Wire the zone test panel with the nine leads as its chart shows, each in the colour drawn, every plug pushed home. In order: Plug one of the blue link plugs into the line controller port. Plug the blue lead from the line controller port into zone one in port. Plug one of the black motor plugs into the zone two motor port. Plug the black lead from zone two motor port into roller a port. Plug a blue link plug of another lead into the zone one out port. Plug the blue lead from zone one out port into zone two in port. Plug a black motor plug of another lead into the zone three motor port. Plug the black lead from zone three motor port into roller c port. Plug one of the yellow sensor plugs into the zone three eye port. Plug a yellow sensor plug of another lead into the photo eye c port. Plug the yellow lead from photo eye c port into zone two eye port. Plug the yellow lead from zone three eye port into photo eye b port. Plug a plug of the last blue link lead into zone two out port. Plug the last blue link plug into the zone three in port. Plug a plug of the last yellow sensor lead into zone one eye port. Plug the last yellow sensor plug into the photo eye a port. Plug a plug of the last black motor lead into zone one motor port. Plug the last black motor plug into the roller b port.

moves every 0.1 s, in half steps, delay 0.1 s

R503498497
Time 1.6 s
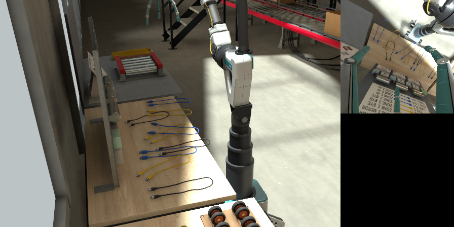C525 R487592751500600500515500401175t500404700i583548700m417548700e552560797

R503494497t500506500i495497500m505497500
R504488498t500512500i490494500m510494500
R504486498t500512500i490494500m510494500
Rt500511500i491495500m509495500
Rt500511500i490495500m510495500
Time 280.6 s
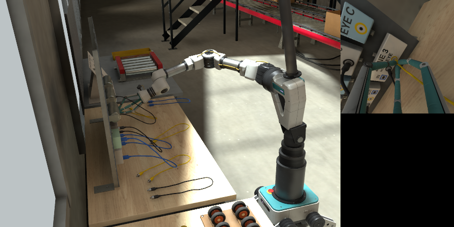C525 R415720747410540480539592509005t500492698i509504699m493506699e557665799

hold
R503498497500500500500
hold
hold
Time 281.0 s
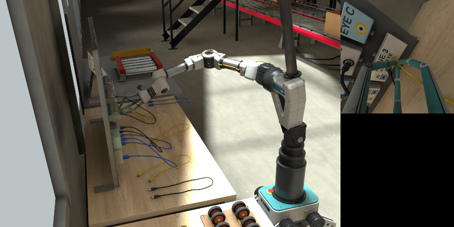C525 R415720747410540480539592509005t500492698i509504699m493505699e557665799

hold
hold
hold
hold
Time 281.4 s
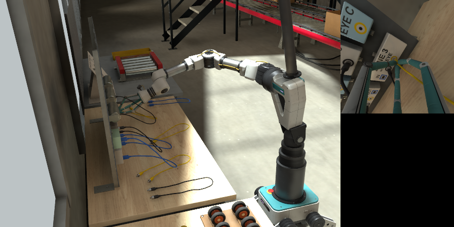C525 R415720747410540480539592509005t500492698i509503699m493505699e557665799

hold
hold
hold
hold
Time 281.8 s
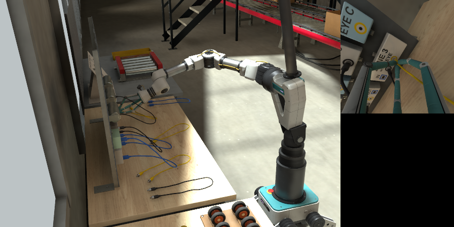C525 R415720747410540480539592509005t500492698i509503699m493505699e557665799

hold
hold
hold
R500496494
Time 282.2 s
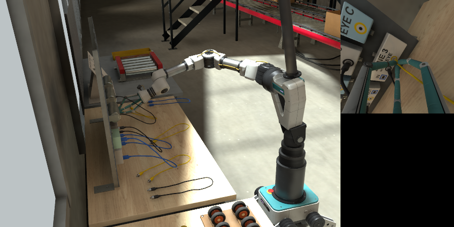C525 R415720747410540480539592509005t500492698i509503699m493505699e557665800

R499496492t500502500i492497498m507496498
R496496491t500502499i491497497m507495497
R494494490t500502499
Rt500502499m507495497
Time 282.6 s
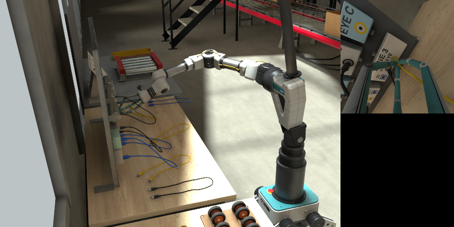C525 R415720747411540480539592509004t500493698i509504699m493505699e557665799

hold
hold
hold
R494492492
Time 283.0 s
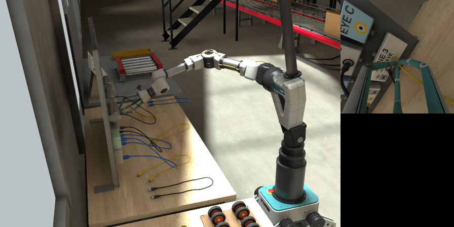C525 R414720747411540481539592509004t500493698i509504699m493505698e557665799

R491488489t500502499i490495497m509494497
R486488486
R484488487
Rt500503499i488494496m511493496
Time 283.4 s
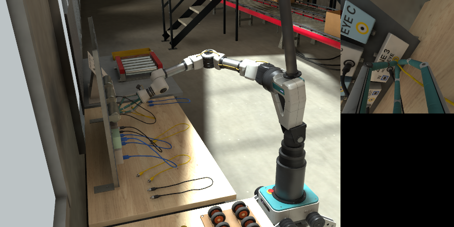C525 R413719746411541481540591509004t500494697i509505699m493505698e556665798

R489492489t500501500i490495497m509494497
hold
hold
hold
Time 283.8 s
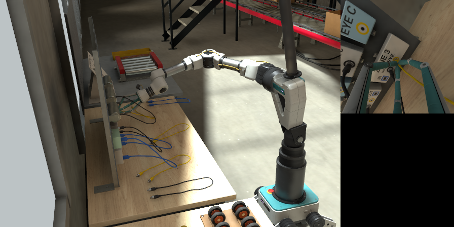C525 R413719746411541481540591509004t500495697i509506699m492506699e556664797

hold
hold
hold
hold
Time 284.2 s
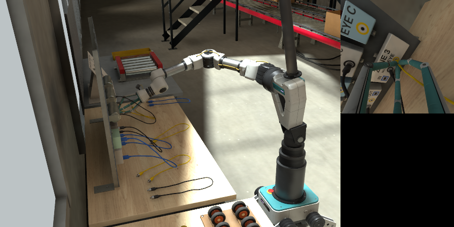C525 R413719746411541481540591509004t500495697i509506699m492506699e556664797

hold
hold
hold
hold
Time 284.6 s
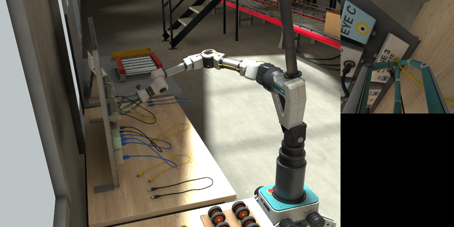C525 R413719746411541481540591509004t500495697i509506699m492506699e556664797

hold
hold
hold
hold
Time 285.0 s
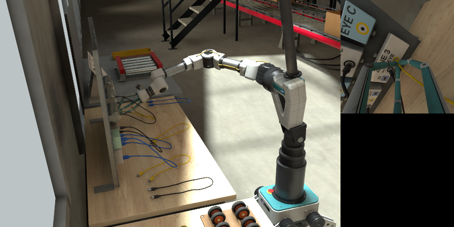C525 R413719746411541481540591509004t500495697i509506699m492506699e556664797

hold
hold
hold
hold
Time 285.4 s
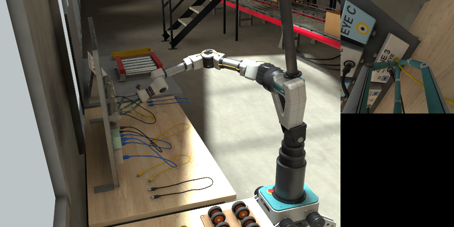C525 R413719746411541481540591509004t500495697i509506699m492506699e556664797

hold
hold
hold
hold
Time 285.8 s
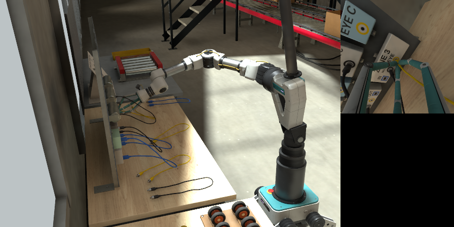C525 R413719746411541481540591509004t500495697i509506699m492506699e556664797

hold
hold
hold
hold
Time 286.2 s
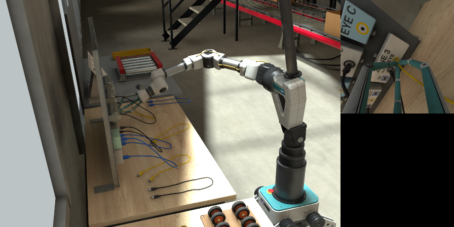C525 R413719746411541481540591509004t500495697i509506699m493506699e556664797

hold
hold
hold
hold
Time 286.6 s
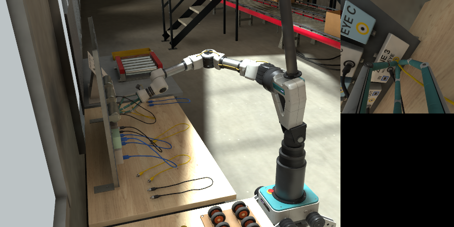C525 R413719746411541481540591509004t500495697i509506699m492506699e556664797

hold
hold
hold
hold
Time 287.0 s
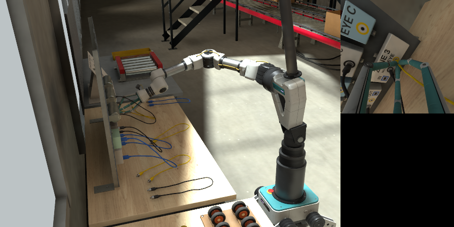C525 R413719746411541481540591509004t500495697i509506699m493506699e556664797

hold
hold
hold
hold
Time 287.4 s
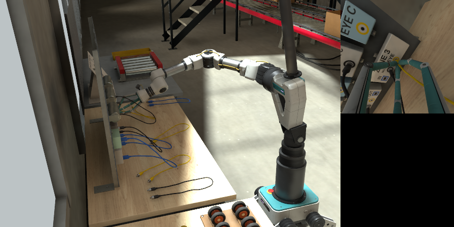C525 R413719746411541481540591509004t500495697i509506699m493506699e556664797

hold
hold
hold
hold
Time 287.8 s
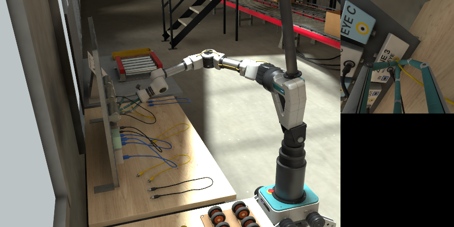C525 R413719746411541481540591509004t500495697i509506699m493506699e556664797

hold
hold
hold
hold
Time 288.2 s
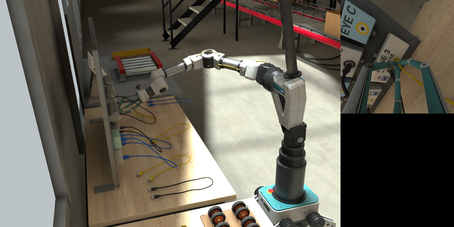C525 R413719746411541481540591509004t500495697i509506699m493506699e556664797

hold
hold
hold
hold
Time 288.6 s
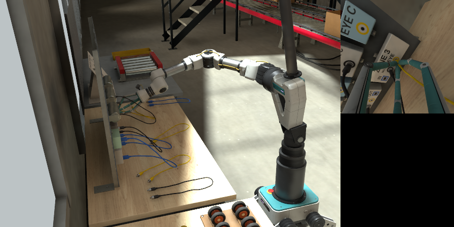C525 R413719746411541481540591509004t500495697i509506699m493506699e556664797

hold
hold
hold
hold
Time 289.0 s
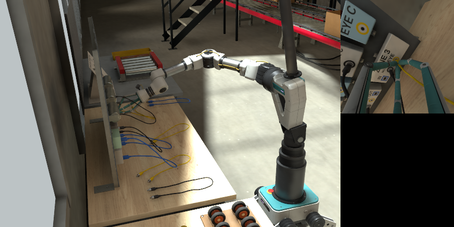C525 R413719746411541481540591509004t500495697i509506699m493506699e556664797

hold
hold
hold
hold
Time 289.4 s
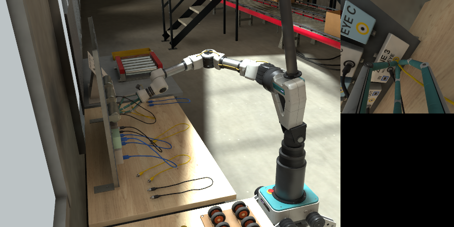C525 R413719746411541481540591509004t500495697i509506699m493506699e556664797

hold
hold
hold
hold
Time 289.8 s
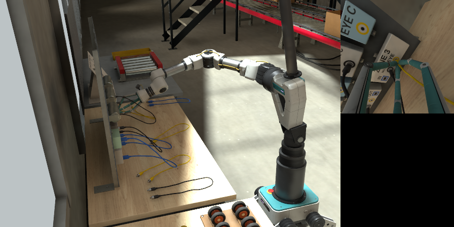C525 R413719746411541481540591509004t500495697i509506699m493506699e556664797

hold
hold
hold
hold
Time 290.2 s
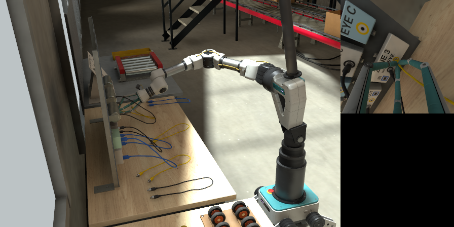C525 R413719746411541481540591509004t500495697i509506699m493506699e556664797

hold
hold
hold
hold
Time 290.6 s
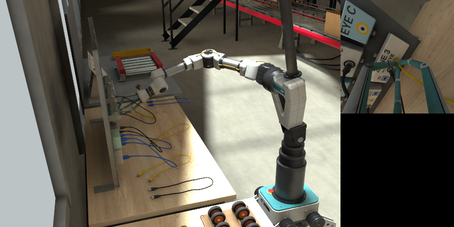C525 R413719746411541481540591509004t500495697i509506699m493506699e556664797

hold
hold
hold
hold
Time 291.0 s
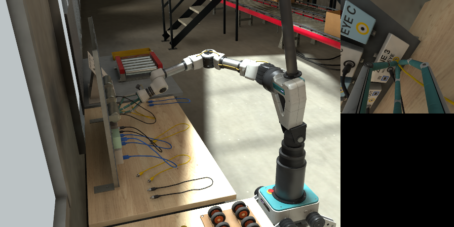C525 R413719746411541481540591509004t500495697i509506699m493506699e556664797

hold
hold
hold
hold
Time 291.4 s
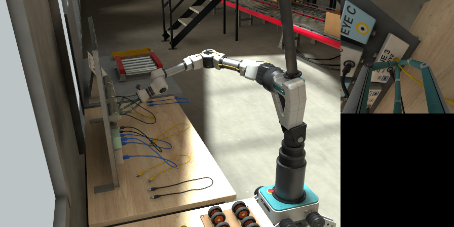C525 R413719746411541481540591509004t500495697i509506699m493506699e556664797

hold
hold
hold
hold
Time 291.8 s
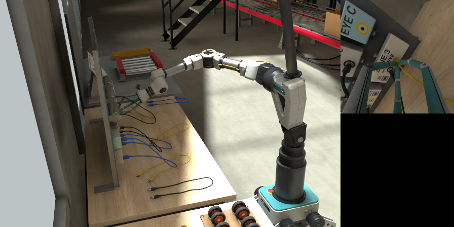C525 R413719746411541481540591509004t500495697i509506699m493506699e556664797

hold
hold
hold
hold
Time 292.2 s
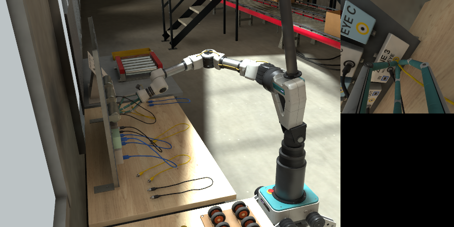C525 R413719746411541481540591509004t500495697i509506699m493506699e556664797

hold
hold
hold
hold
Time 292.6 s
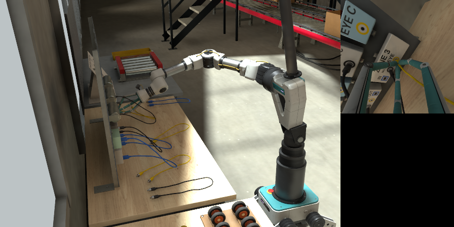C525 R413719746411541481540591509004t500495697i509506699m493506699e556664797

hold
hold
hold
hold
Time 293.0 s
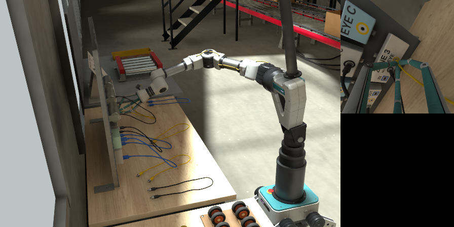C525 R413719746411541481540591509004t500495697i509506699m493506699e556664797

hold
hold
hold
hold
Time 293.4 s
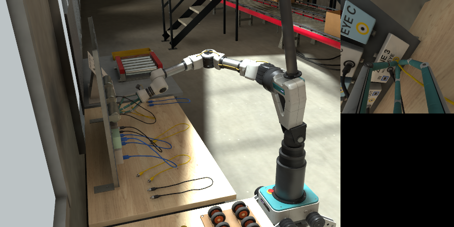C525 R413719746411541481540591509004t500495697i509506699m493506699e556664797

hold
hold
hold
hold
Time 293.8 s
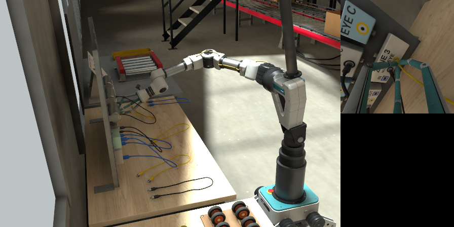C525 R413719746411541481540591509004t500495697i509506699m493506699e556664797

hold
hold
hold
hold
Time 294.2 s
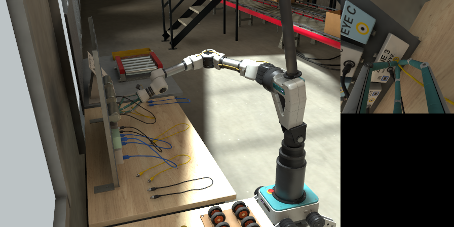C525 R413719746411541481540591509004t500495697i509506699m493506699e556664797

hold
hold
hold
hold
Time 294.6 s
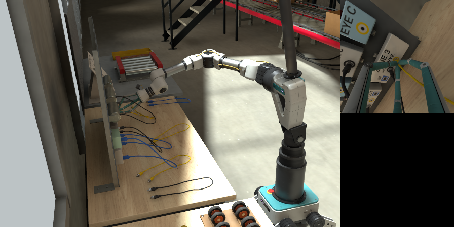C525 R413719746411541481540591509004t500495697i509506699m493506699e556664797

hold
hold
hold
hold
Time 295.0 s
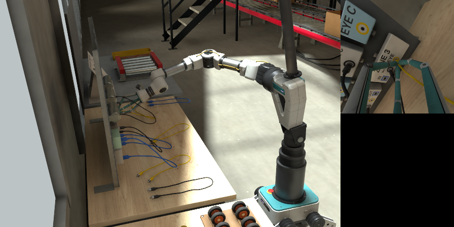C525 R413719746411541481540591509004t500495697i509506699m493506699e556664797

hold
hold
hold
hold
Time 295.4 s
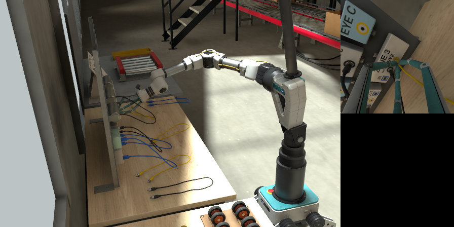C525 R413719746411541481540591509004t500495697i509506699m493506699e556664797

hold
hold
hold
hold
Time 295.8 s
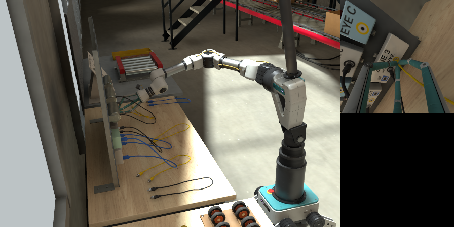C525 R413719746411541481540591509004t500495697i509506699m493506699e556664797

hold
hold
hold
hold
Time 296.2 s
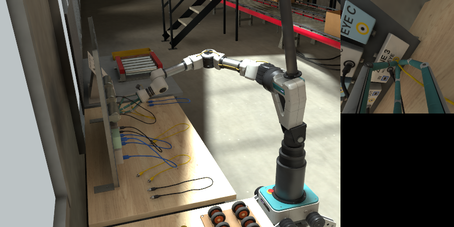C525 R413719746411541481540591509004t500495697i509506699m493506699e556664797

hold
hold
hold
hold
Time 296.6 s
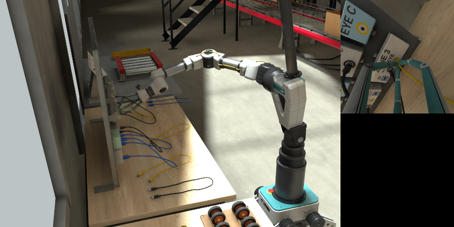C525 R413719746411541481540591509004t500495697i509506699m493506699e556664797

hold
hold
hold
hold
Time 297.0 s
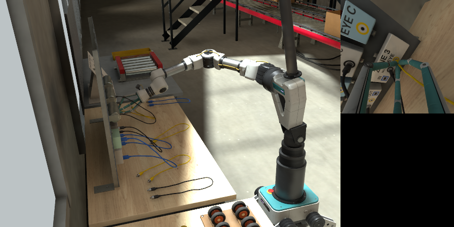C525 R413719746411541481540591509004t500495697i509506699m493506699e556664797

hold
hold
hold
hold
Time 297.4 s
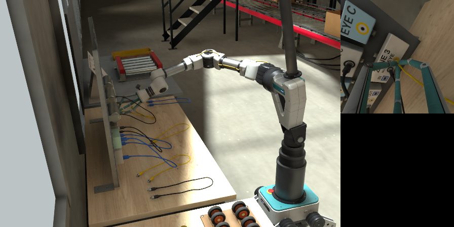C525 R413719746411541481540591509004t500495697i509506699m493506699e556664797

hold
hold
hold
hold
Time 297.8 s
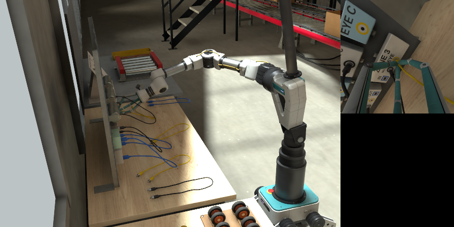C525 R413719746411541481540591509004t500495697i509506699m493506699e556664797

hold
hold
hold
hold
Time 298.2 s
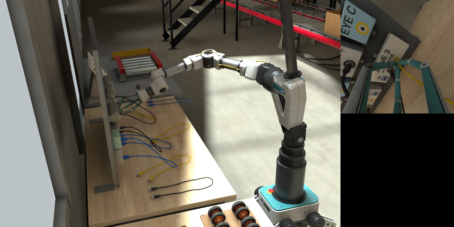C525 R413719746411541481540591509004t500495697i509506699m493506699e556664797

hold
hold
hold
hold
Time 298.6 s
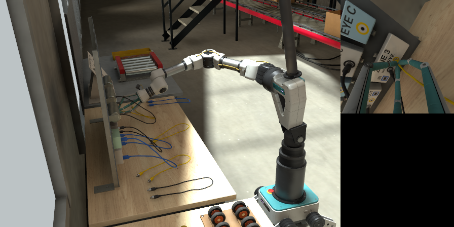C525 R413719746411541481540591509004t500495697i509506699m493506699e556664797

hold
hold
hold
hold
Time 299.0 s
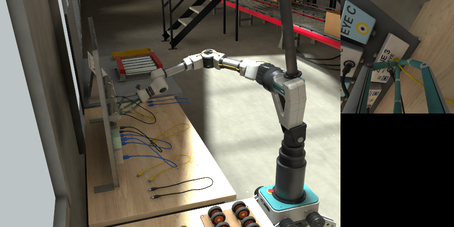C525 R413719746411541481540591509004t500495697i509506699m493506699e556664797

hold
hold
hold
hold
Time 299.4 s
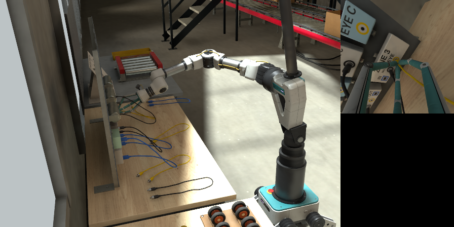C525 R413719746411541481540591509004t500495697i509506699m493506699e556664797

hold
hold
hold
hold
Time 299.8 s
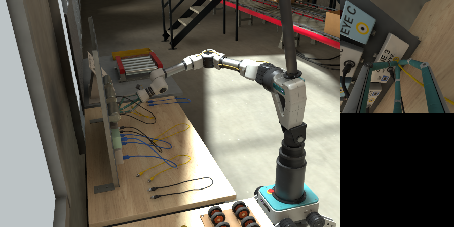C525 R413719746411541481540591509004t500495697i509506699m493506699e556664797

hold
hold
hold
hold
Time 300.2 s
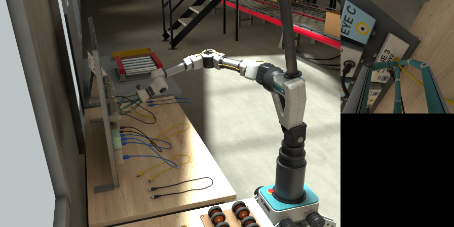C525 R413719746411541481540591509004t500495697i509506699m493506699e556664797

hold
hold
hold
hold
